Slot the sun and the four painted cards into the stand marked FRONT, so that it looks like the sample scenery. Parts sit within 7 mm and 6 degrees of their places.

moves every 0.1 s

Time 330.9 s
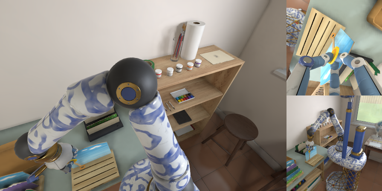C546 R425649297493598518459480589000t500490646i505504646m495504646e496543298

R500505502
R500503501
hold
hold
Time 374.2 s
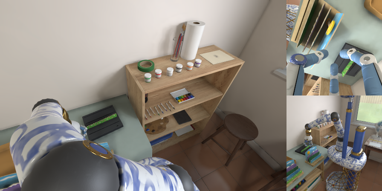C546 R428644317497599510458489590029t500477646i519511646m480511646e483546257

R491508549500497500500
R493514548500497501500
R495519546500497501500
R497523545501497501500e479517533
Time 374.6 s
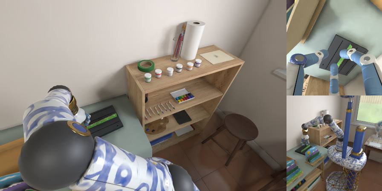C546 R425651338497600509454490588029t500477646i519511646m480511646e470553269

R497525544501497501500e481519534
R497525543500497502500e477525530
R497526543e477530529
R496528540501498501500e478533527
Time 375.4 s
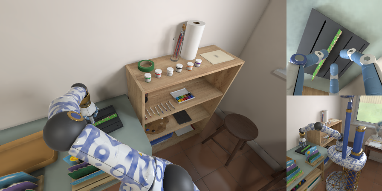C546 R423673365495600509450490586029t500477646i519511646m480511646e454576291

R499508500e495507498
Re498501499
hold
hold
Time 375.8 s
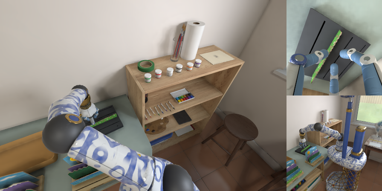C546 R423675365495599509450490586029t500477646i519511646m480511646e453578290

R500509502498499499500
R500518503497499498500
R500522503
R500521500t500502500i498499500m501499500
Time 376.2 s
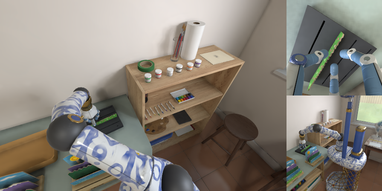C546 R423682366497600506449493586029t500477646i519511646m480511646e451582293

R501518498500500500500t500505500i496498500m503498500
R501515498
R501508499t500505500i496498500m503498500
Rt500505500i496497500m503498500
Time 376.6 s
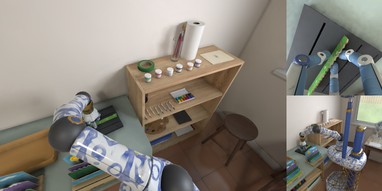C546 R423687365497600506449493586019t500483646i515509647m483509646e450585294

R500500500i496497500m503498500
Rt500505500i496497500m504498500
Rt500505500i495498500
Ri495498500m504498500
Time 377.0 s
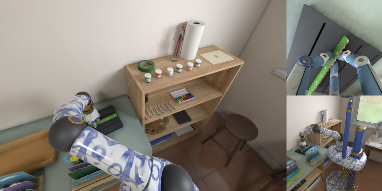C546 R423687365497600506449493586010t500489647i510506647m487507646e450585294

Rt500501500i495497500m504498500
Rt500499500i495496500
Ri495496499m504498500
Rm504498500
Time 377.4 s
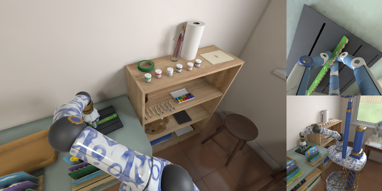C546 R423687365497600506449493586004t500487647i506504648m491505646e450585294

Rm504498500
Rm504497500
Rt500502499m501499499
Rt500513493i484490489m514492490
Rt500523486i471483476m526485478
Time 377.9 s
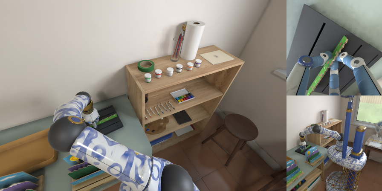C546 R423687365497600506449493586001t500488647i506503647m493504646e450585294

Rt500530479i464479464m534481467
Rt500528481
Ri466480465m532482469
hold
hold
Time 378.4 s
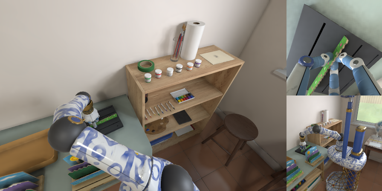C546 R423687365497600506449493586000t500490646i504503646m494503645e450585294

Re505494506
R501500501e510488512
R501499501e513485515
R500497501e511488511
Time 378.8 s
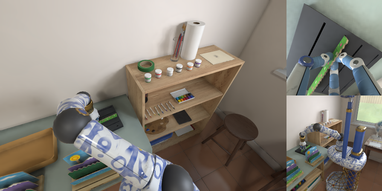C546 R423687365497600506449493586000t500490646i504503646m494503645e453581298

R501491501e506492503
R501485500
R501481499
R502478495
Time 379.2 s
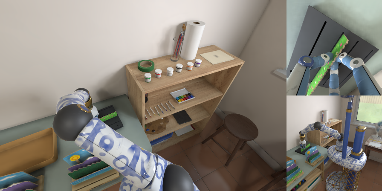C546 R423680365497600506449493586000t500490646i504503646m494503645e456577298

R504473484
R506469473
R507466466
R507466463
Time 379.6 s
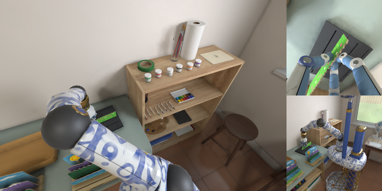C546 R426667353496600507449492586000t500490646i504503646m494503645e460566288

R508467461500501499500
R507468460e523471468
R506468459500501499500
R505469460500502499500
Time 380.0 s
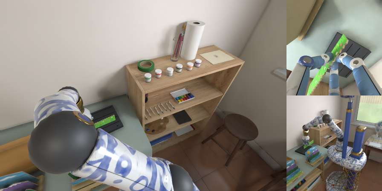C546 R429653336496600508450491586000t500490646i504503646m494503645e470553274

R502470458500503499500
R501471458501504499500
R501475456502504498500
R501482454502504498500
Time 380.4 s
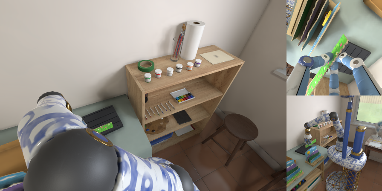C546 R430641318498599511455489589000t500490646i504503646m494503645e482546261

R503493453502504499500e525490477
R506505454501504499500e521493480
R506519457501503499500e511499481
R504530461501502499500e504502487
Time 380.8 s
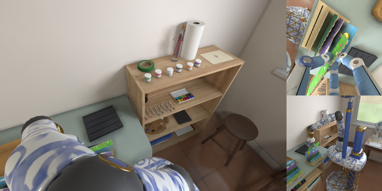C546 R432646299499599514459487590000t500490646i504503646m494503645e491543251

R504536466e498503493
R503540470e491506493
R502543472500501500500e484511489
R501543476
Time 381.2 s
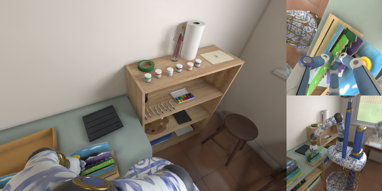C546 R434664286500599515460486591000t500490646i504503646m494503645e487546247

R501541482
R501535488e480516491
R500525496e484514493
R499516501e488510497
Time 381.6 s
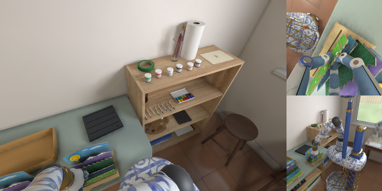C546 R434677283500599515461486591000t500490646i504503646m494503645e479553242

R499508502e493506499
R500504502e497503499
Re499502499
R500500500
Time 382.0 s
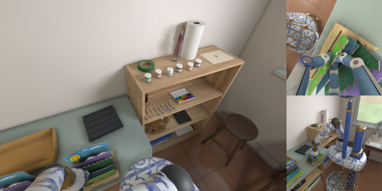C546 R434679283500599515461486591000t500490646i504503646m494503645e476555241

hold
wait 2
R500501498
R501503496
R501504496
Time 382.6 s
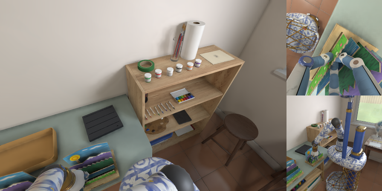C546 R434679283500599515461486591000t500490646i504503646m494503645e476555240

R501504497
R500504499
R500503501e497504497
R500503502e496505495
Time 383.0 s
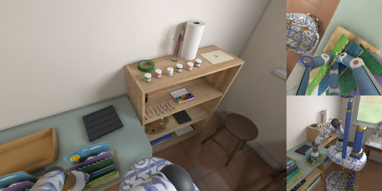C546 R435681282500599515461486591000t500490646i504503646m494503645e475557240

R500504501e497504496
R499504501501499501500e498503497
R499504500501498502500e499502498
R500505500500498502500e499501500
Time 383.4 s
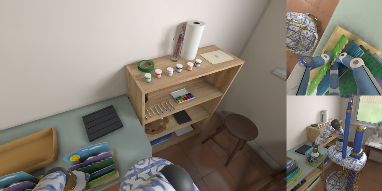C546 R434683282498599516460485590000t500490646i504503646m494503645e474558238

R500505501500499503500e498500502
R500505501499500503500e498500503
R500504501499500502500
hold
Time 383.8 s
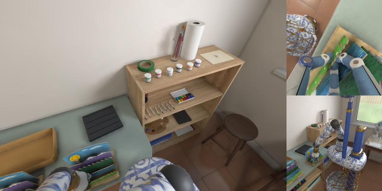C546 R435685283495599515459485590000t500490646i504503646m494503645e474558239

hold
Rt500524485i470482472m528484475
Rt500510494i486492490m513492491
Rt500499500i500500501m500500501
Rt500499500i501500500m499500500
Rt500499500i501500500m499501500
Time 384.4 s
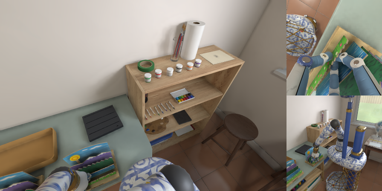C546 R434685283495599515459485590003t500488646i506504648m492504647e474558239

Rt500499500i501500499m499500499
Rt500496500i504502499m496502499
Rt500492500i510505499m494503500
Ri512506499m493504501
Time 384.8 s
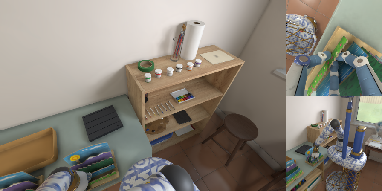C546 R434686283495599515459485590013t500482646i511507646m488507646e474558239

Rt500497500i507503500m495503501
Rt500502500
Ri499499500e500496507
Ri499499500e500492516
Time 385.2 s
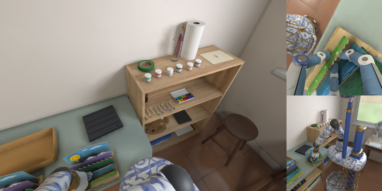C546 R434686283495599515459484590019t500482646i516509646m485509647e474558241

R501500501e500491520
R501497501e503492514
R501489499e509492502
R502480498
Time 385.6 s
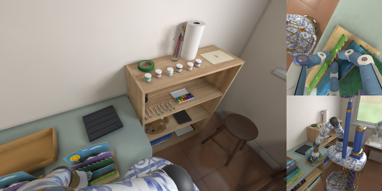C546 R435682282495599514459485590019t500483646i515509646m485509647e475554246

R504474498499500500500
R505468499497500502500
R506459501495499505500
R508454501494499507500t500495500i504503500m496503500
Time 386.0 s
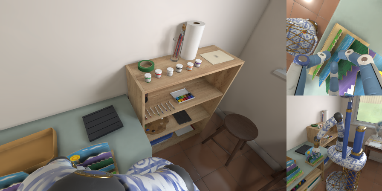C546 R437667282489599509459487590019t500483646i515509646m485509647e488545248

R509455501494499506500t500489500i509506500m491505500
R508461501495500505500t500484500i514508500m487508500
R507471502497500502500t500482500i516509500m484509500
R505481502498500501500t500482500i517509500m483510500
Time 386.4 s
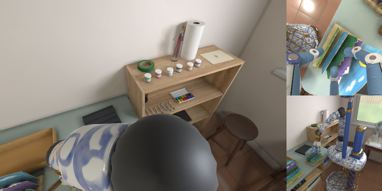C546 R439652282483598502459491591053t500464646i530517646m471517647e506536260

R502491501t500483500i516509500m483509500
hold
hold
hold
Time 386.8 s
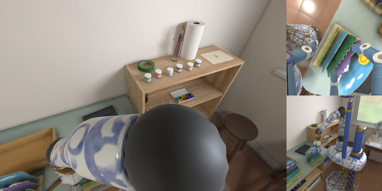C546 R440651282482598502459491591082t500451646i542524646m457524647e509535262

Rm499501500
hold
hold
hold
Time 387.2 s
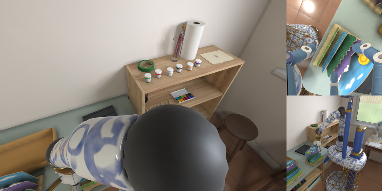C546 R440651282482598502459491591083t500450646i543525646m457525647e509535262

hold
hold
hold
hold
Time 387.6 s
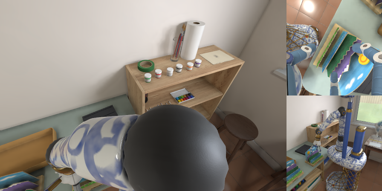C546 R440651282482598502459491591083t500450646i543525646m457525647e509535262

done
